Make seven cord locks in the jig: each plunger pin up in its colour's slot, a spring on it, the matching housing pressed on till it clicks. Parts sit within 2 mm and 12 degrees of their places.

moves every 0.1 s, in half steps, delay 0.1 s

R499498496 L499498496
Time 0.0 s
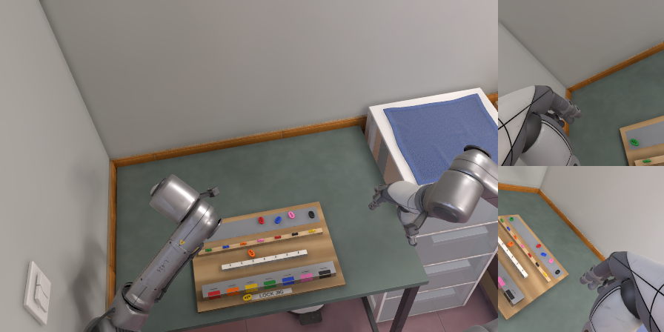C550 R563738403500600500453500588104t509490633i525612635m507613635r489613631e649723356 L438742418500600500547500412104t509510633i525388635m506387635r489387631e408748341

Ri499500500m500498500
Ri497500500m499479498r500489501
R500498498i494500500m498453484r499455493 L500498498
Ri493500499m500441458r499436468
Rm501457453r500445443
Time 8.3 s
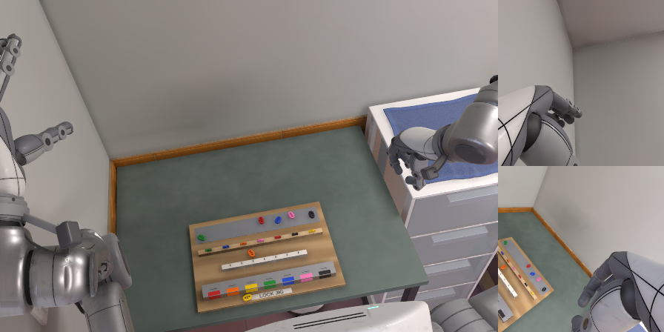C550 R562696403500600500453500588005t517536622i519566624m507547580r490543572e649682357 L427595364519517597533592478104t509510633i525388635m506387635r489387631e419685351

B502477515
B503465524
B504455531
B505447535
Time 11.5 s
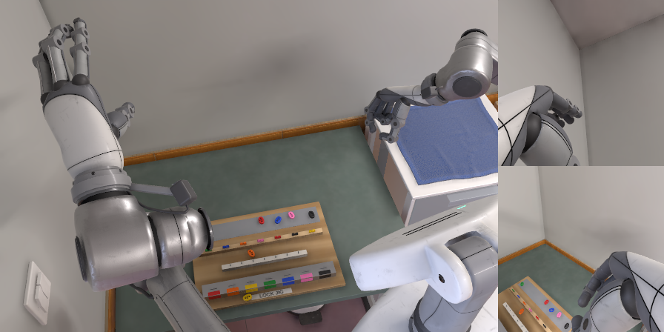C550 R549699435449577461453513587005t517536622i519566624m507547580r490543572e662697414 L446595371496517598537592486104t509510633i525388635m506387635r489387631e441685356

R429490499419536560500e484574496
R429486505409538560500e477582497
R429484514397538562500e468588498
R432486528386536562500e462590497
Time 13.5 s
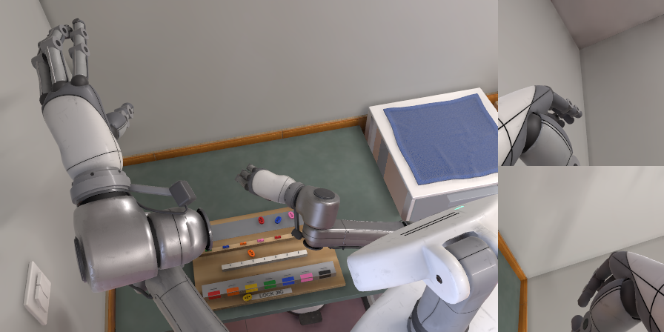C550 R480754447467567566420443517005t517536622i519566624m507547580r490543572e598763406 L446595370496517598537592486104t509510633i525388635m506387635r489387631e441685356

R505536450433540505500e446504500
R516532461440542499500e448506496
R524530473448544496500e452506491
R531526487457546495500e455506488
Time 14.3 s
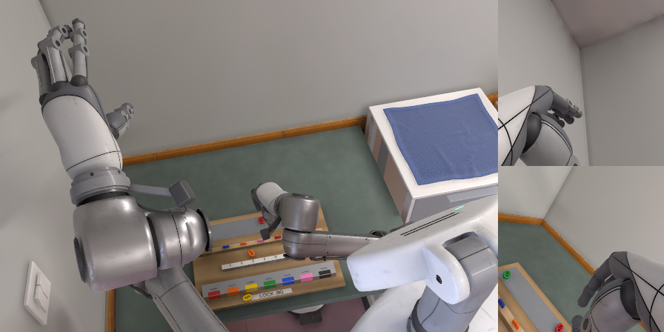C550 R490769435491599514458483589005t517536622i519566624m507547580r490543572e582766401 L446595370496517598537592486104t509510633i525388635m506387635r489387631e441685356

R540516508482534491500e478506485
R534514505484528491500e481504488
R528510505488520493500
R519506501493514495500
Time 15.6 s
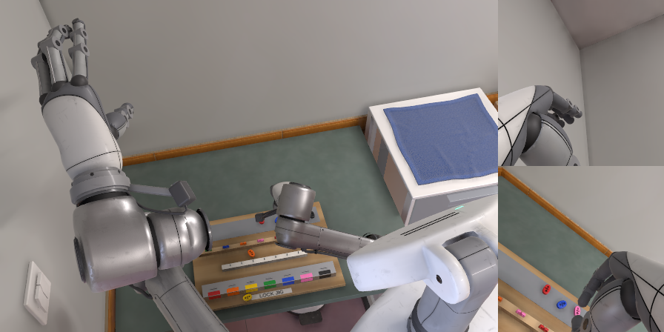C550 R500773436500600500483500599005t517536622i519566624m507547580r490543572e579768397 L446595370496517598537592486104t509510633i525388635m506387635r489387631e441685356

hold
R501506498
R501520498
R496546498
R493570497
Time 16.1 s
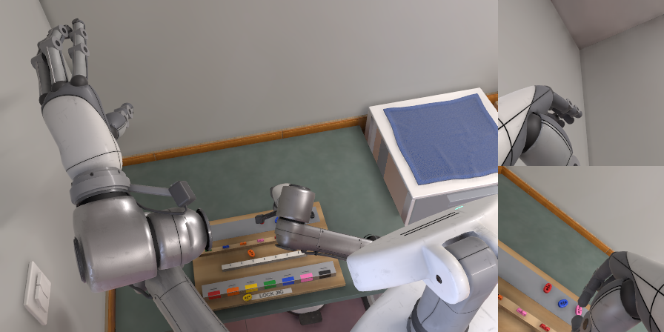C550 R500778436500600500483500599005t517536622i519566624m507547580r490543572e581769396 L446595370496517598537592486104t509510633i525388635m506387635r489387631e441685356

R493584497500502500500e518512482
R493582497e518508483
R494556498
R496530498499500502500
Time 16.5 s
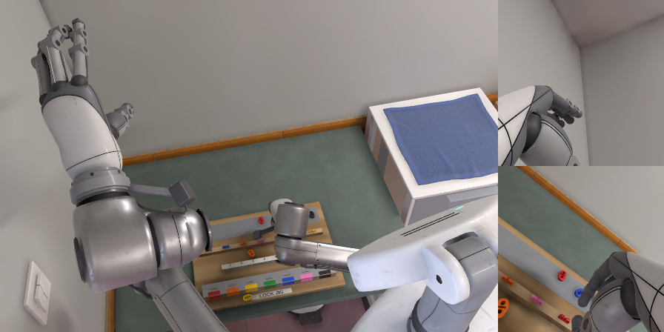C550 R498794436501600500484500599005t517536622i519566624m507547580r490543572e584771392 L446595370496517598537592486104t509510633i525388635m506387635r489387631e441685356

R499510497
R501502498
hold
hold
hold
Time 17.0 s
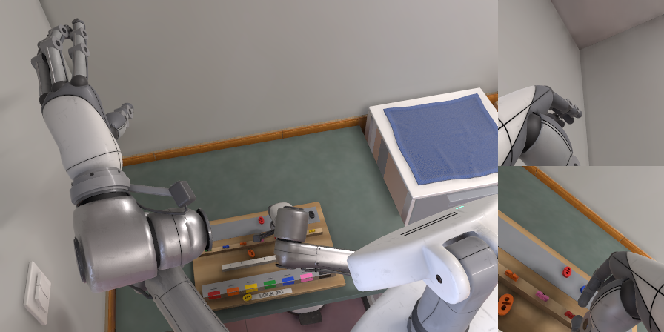C550 R498796436500600499484501599005t517536622i519566624m507547580r490543572e584771391 L446595370496517598537592486104t509510633i525388635m506387635r489387631e441685356

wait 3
R498502499
R498508499
R501512498
R501512498
R501510498
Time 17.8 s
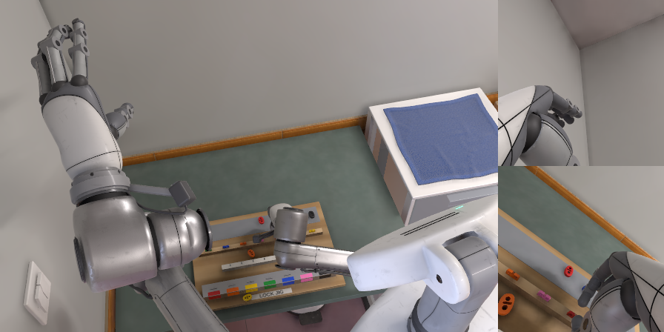C550 R498798436500600499484501599005t517536622i519566624m507547580r490543572e585771391 L446595370496517598537592486104t509510633i525388635m506387635r489387631e441685356

R501508498
R501506498
R501504498
R503502499
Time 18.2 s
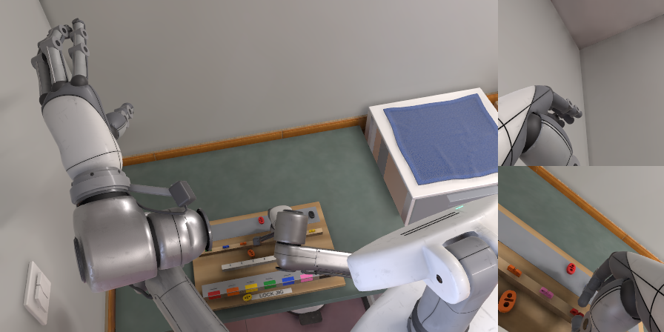C550 R497800436500600499484501599005t517536622i519566624m507547580r490543572e585771390 L446595370496517598537592486104t509510633i525388635m506387635r489387631e441685356

Rt500501500i500499500
R501500498t500504500i500495500
hold
R501498498t500504500i500495500
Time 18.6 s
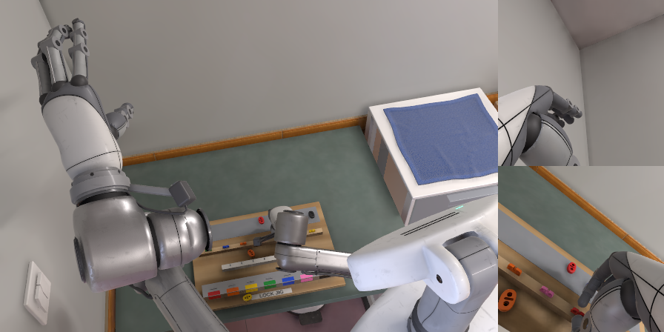C550 R498800436500600499484501599002t518538622i519564624m507547580r490543572e585772390 L446595370496517598537592486104t509510633i525388635m506387635r489387631e441685356

Rt501504500i501495500
Rt501504500i501495500
Rt501504500i500499500
Rt500501500i500499499
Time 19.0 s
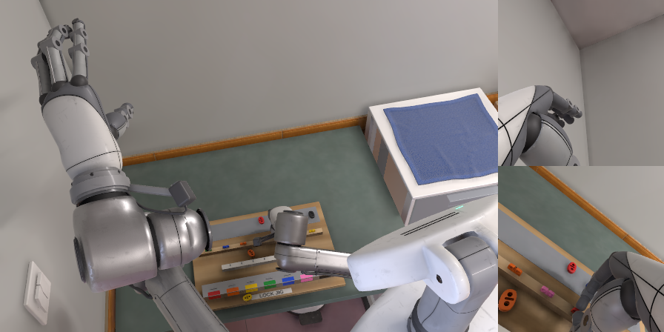C550 R498800436500600499484501599000t518542622i520559624m507547580r490543572e585772390 L446595370496517598537592486104t509510633i525388635m506387635r489387631e441685356

Rt500503499i500496498m500500498r500500498
Rt500503498i501494497m500500496r500500497
Rt500504498r500500497
R501494498m500500497r500500497
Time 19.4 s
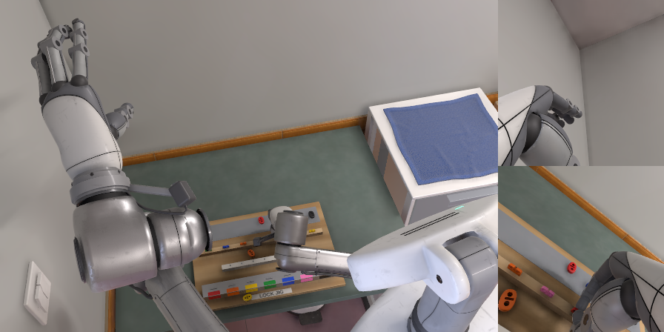C550 R498800436500600499484501599000t518542622i520558623m507547577r490543569e585772390 L446595370496517598537592486104t509510633i525388635m506387635r489387631e441685356

R501486498t500504499m500500497r500500497
R500476496t500504499m500500497r500500497
R494468493t500504499m500500497r500500497
R479474478m500500497r500500497
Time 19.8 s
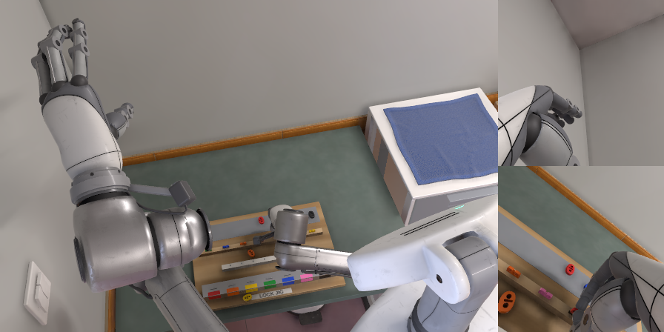C550 R497797436500600499484501599000t518542622i520558623m507547574r490543566e584771391 L446595370496517598537592486104t509510633i525388635m506387635r489387631e441685356

R458482461500502500500e453500494
R434492440m500500497r500501498e433500484
R416496425500504500500e418498473
R410498418e411494464
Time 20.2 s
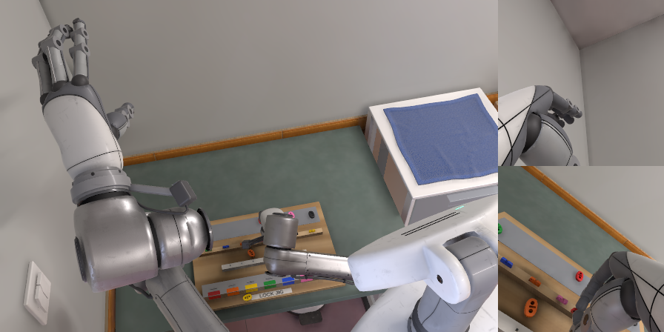C550 R487794427500600499485501599000t518542622i520558623m507547571r490544563e571771387 L446595370496517598537592486104t509510633i525388635m506387635r489387631e441685356

R411498416500504500500m500501499r499502499e410490461
R410498418500504500500e411484459
R410496418500504500500e412476473
R417496423e420466500
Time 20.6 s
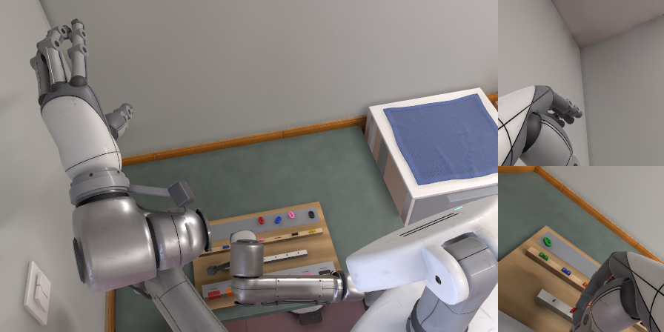C550 R468794409501600500488500599000t518542622i520558623m507548569r489546562e553768379 L446595370496517598537592486104t509510633i525388635m506387635r489387631e441685356

R428498434499502502500e432462520
R451498456499502502500e450468521
R475498477e471480514
R493498491e488490508
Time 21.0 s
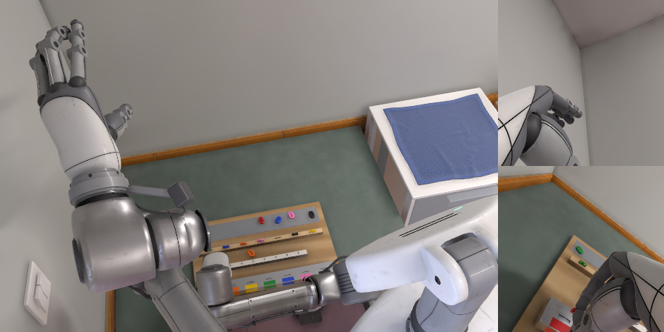C550 R454794398501600500490500600000t518542622i520558623m507548569r489546562e542762382 L445595370496517598538592486104t509510633i525388635m506387635r489387631e441685356

hold
hold
hold
hold
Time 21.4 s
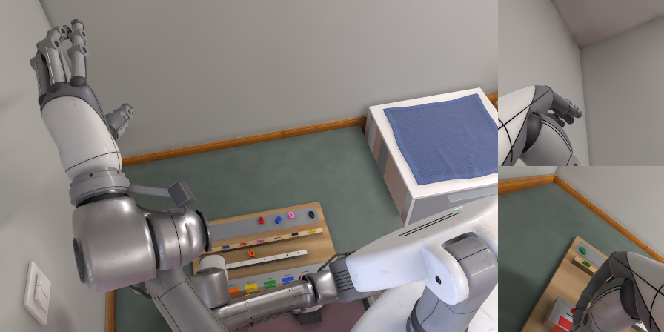C550 R453794397500600500490500599000t518542622i520558623m507548569r489546562e542762382 L446595370496517598537592486104t509510633i525388635m506387635r489387631e441685356

hold
hold
R504498502
hold
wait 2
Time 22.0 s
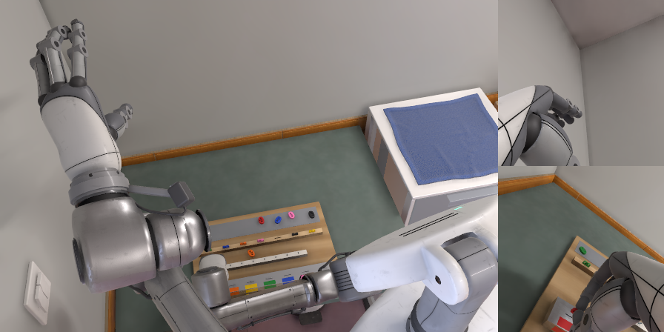C550 R453794397500600500490500599000t518542622i520558623m507548569r489546562e542762382 L446595370496517598537592486104t509510633i525388635m506387635r489387631e441685356

R503506499
R504512500t500505498i500497499e501496513
R504514500e501494520
R502510501e500494517
R500506500e497496507
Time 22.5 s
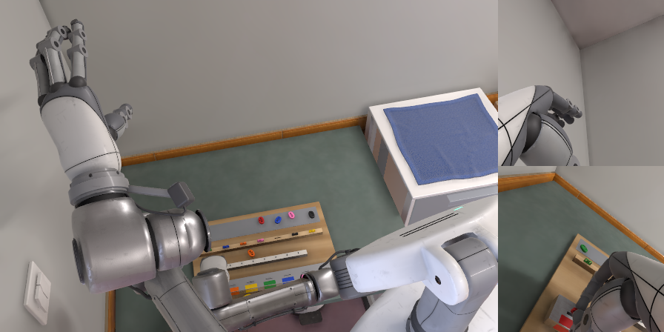C550 R454797397500600500490500599000t518543622i519558624m507548569r489546562e542761385 L446595370496517598537592486104t509510633i525388635m506387635r489387631e441685356

R503504499e498498504
R503504499
hold
R502502501
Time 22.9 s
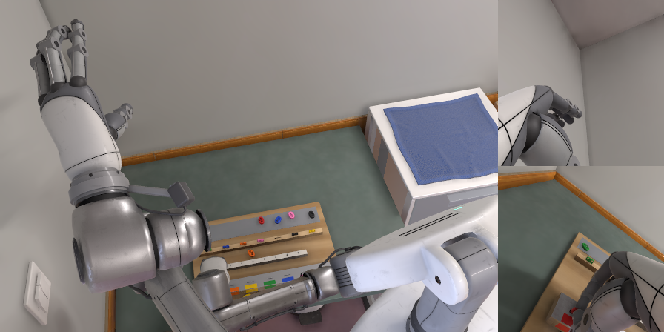C550 R453798397500600500490500599000t518543622i519558624m507548569r489546562e543761385 L446595370496517598537592486104t509510633i525388635m506387635r489387631e441685356

R501500503
hold
R503500503
hold
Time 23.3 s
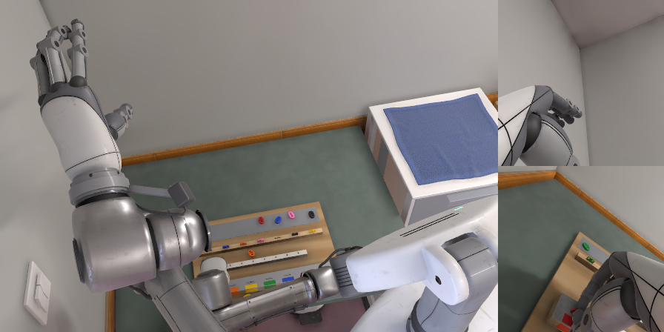C550 R453798397500600500490500599000t518542622i519558624m507548569r489546562e543761385 L446595370496517598537592486104t509510633i525388635m506387635r489387631e441685356

R502502501
hold
R503502499
hold
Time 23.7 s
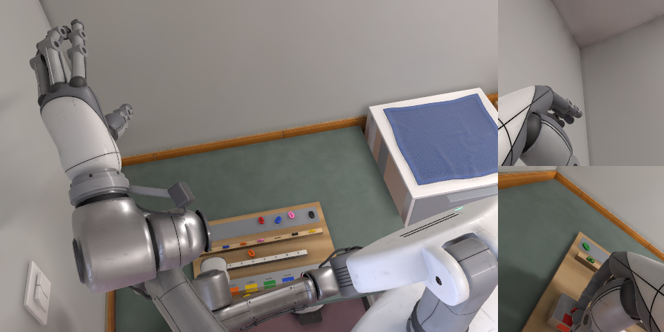C550 R453798397500600500490500599000t518542622i519558624m507548569r489546562e543761385 L446595370496517598537592486104t509510633i525388635m506387635r489387631e441685356

hold
R502498501
hold
hold
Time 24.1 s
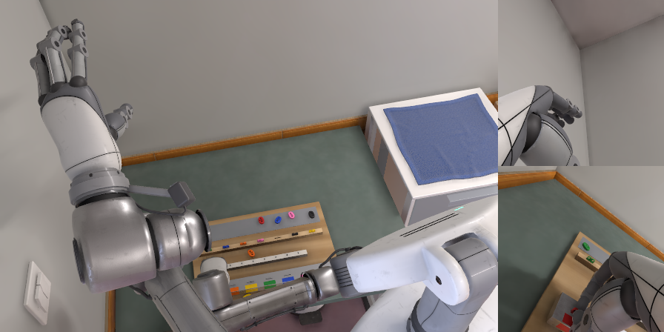C550 R453798397500600500490500599000t518542622i519558624m507548569r489546562e543761385 L446595370496517598537592486104t509510633i525388635m506387635r489387631e441685356

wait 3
Rt500505498
Rt500505498
Rt500503499
Rt500501500i500499500
Rt500499500i500501500
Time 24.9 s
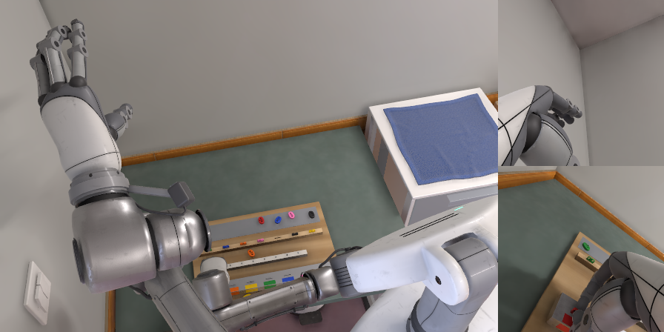C550 R453798397500600500490500599000t518542622i519558624m507548569r489546562e543761385 L446595370496517598537592486104t509510633i525388635m506387635r489387631e441685356

hold
Rt500499500i500501500
R503498499t500499500i500502500
Rt499496500i499504500
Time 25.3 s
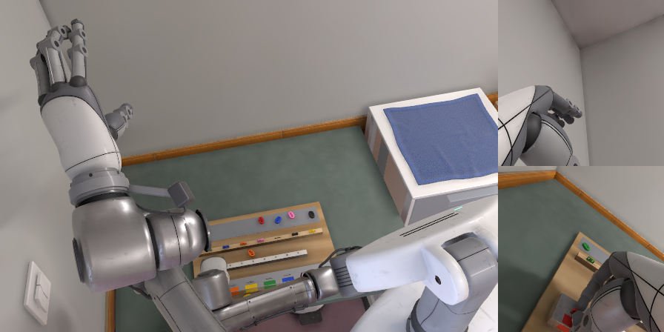C550 R453798397500600500490500599000t518540622i519559624m507548569r489546562e543761385 L446595370496517598537592486104t509510633i525388635m506387635r489387631e441685356

Rt499494500i499507500m500499503r500499503
Rt499496500m500500506r500499505
Rm500497505r501498507
Ri500501500m500500506
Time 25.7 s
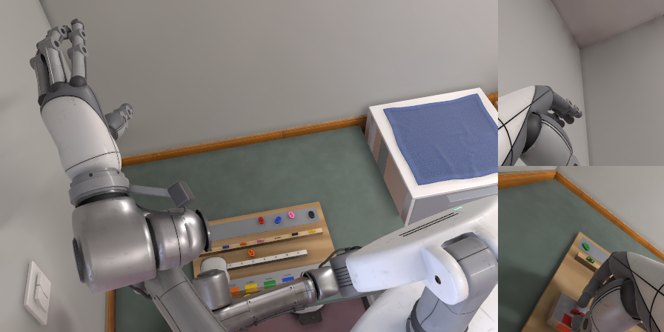C550 R453798397500600500490500599005t517536622i518566624m507547574r489545567e543761385 L446595370496517598537592486104t509510633i525388635m506387635r489387631e441685356

R503494499m499500505r500499504
R503488499t500498500i500503500
R503478499t499494500i499506500
R504472500500496500500t499493500i499507500m500500502r500500501
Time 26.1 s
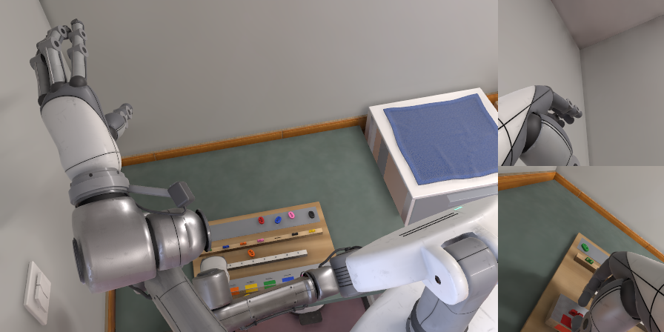C550 R453796397500600500490500599008t517534622i518568624m506547579r489544570e542761385 L446595370496517598537592486104t509510633i525388635m506387635r489387631e441685356

R512478498500480500500
R520488498500462500500
R530496495500440500500e566506561
R538498492500422500500e583498582
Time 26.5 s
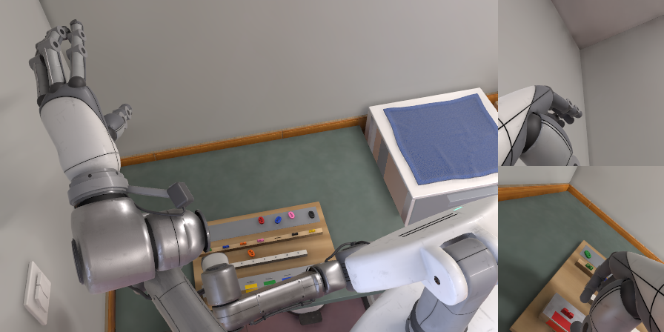C550 R457793397500600500464500593016t516529622i518573624m507547580r489544571e550762393 L445595370496517599537592486104t509510633i525388635m506387635r489387631e441685356

R542498491500414500500e593488590
R544498492497412501500e593476590
R542500491497410501500e588462592
R542498491497410501500e579448593
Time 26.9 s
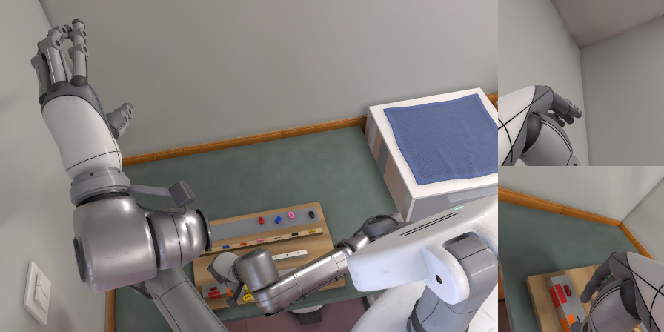C550 R465793395500600501416500554016t516528622i518574624m507547580r489544571e569758411 L446595370496517598537592486104t509510633i525388635m506387635r489387631e441685356

R543498490498410499500e567436590
R541498491497414501500e552426584
R535500493497426501500
R528500496497442501500
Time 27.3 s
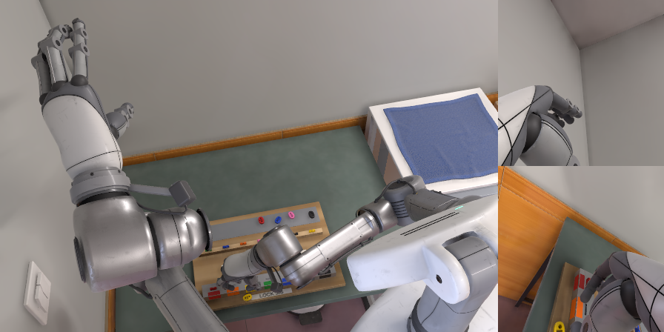C550 R473794393500600501400500497016t516528622i518574624m507547580r489544571e580744428 L446595370496517598537592486104t509510633i525388635m506387635r489387631e441685356

R515502495496466498500
R505504498496484498500
hold
R501502498
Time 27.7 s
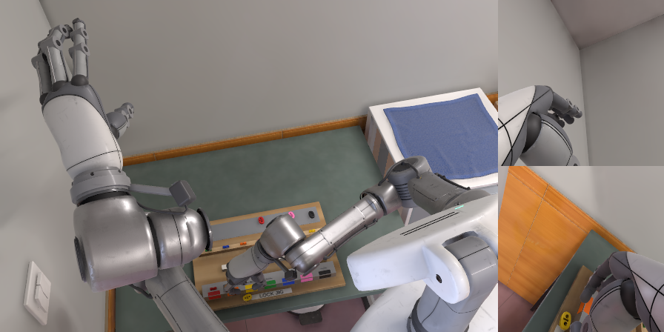C550 R475794393500600500402500480016t516528622i518574624m507547580r489544571e581739432 L446595370496517598537592486104t509510633i525388635m506387635r489387631e441685356

R501500498500500500500
hold
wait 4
R500498496
hold
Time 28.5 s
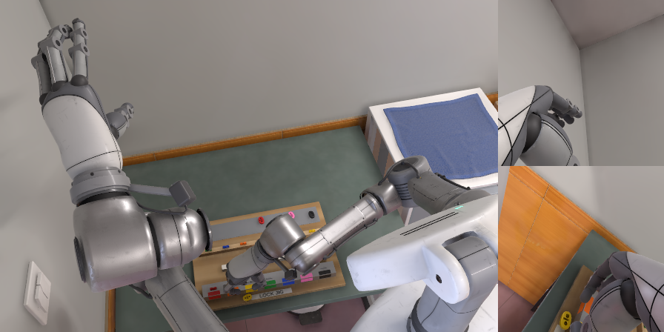C550 R475795393500600500402500480016t516528622i518574624m507547580r489544571e581739432 L446595370496517598537592486104t509510633i525388635m506387635r489387631e441685356

hold
hold
R501502498
R501508498
R502518496
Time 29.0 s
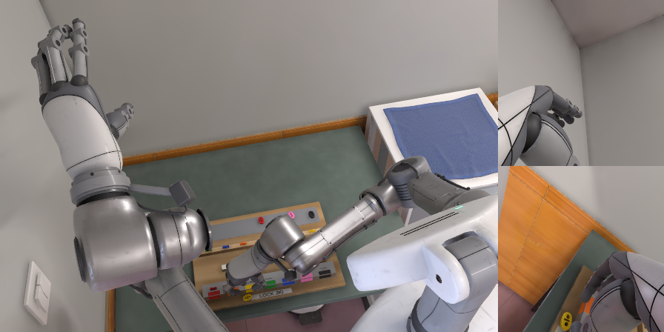C550 R475796393500600500402500480016t516528622i518574624m507547580r489544571e581739432 L446595370496517598537592486104t509510633i525388635m506387635r489387631e441685356

R500524496
R500520496
R501512498502498501500
R503512499
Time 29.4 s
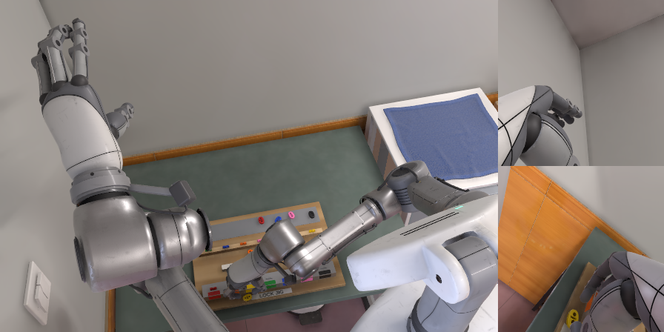C550 R475800392500600500402500480016t516528622i518574624m507547580r489544571e581741430 L446595370496517598537592486104t509510633i525388635m506387635r489387631e441685356

R503514499
R501512498
R501510498
R501508498
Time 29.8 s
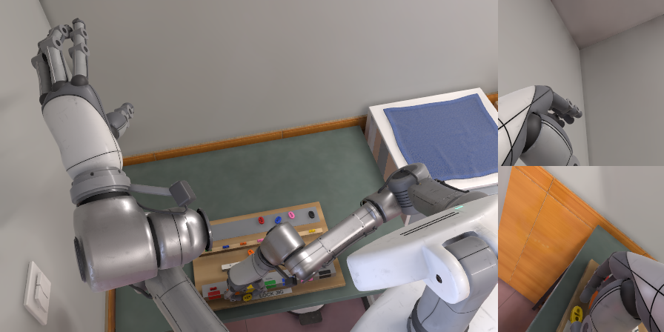C550 R475803392500600500402500479016t516528622i518574624m507547580r489544571e581743429 L446595370496517598537592486104t509510633i525388635m506387635r489387631e441685356

R501506498
hold
R501500498t500501500i500498500
R501500498t501505500i501495500
hold
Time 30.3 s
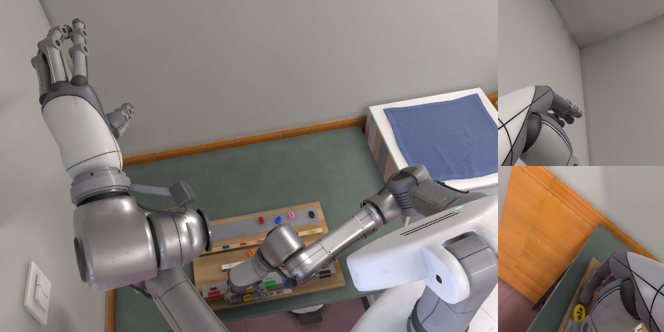C550 R475804392500600500402500479015t516529622i518573624m507547580r489544571e581743429 L446595370496517598537592486104t509510633i525388635m506387635r489387631e441685356

Ri501495500
Rt501504500i500495500
Rt500499500i500497500
Rt500502499i500497498m500500499
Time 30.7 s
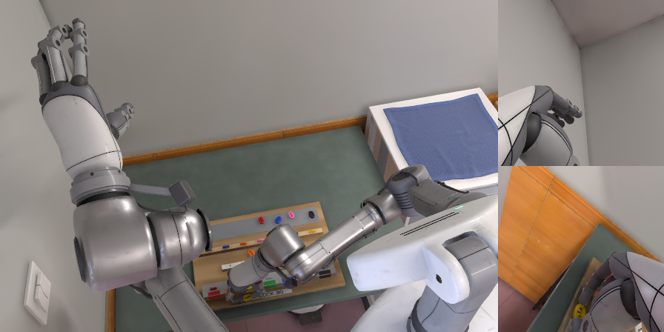C550 R475804392500600500402500479008t517533622i518568624m507547580r489544571e581743429 L446595370496517598537592486104t509510633i525388635m506387635r489387631e441685356

Rt500504498i500496497m500500496r500500497
Rt500505499
R501498498t500505499i500497499m500500496r500500497
R501496498t500505499m500500497r500500497
